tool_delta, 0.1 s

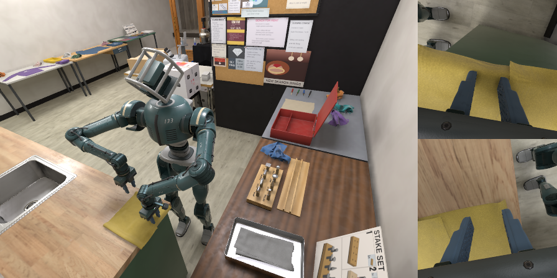R -506 879 731, -2 100 -3, 46 4 89, 40. L -339 931 570, -1 100 1, -47 0 -89, 30. Base. Camera 1005, -4 61 79, 100 7 0

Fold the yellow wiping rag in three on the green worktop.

R500500500 L504495494497500500500 B500500500
